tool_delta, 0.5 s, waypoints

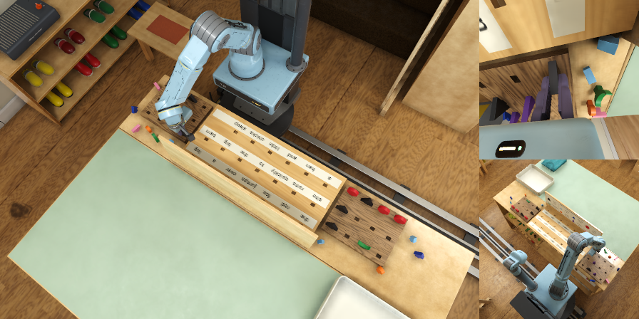R -323 1314 656, 0 100 1, -56 1 -83, 11. Base. Camera 1342, -6 93 37, 100 6 0

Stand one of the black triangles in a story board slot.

R564528461490500500489
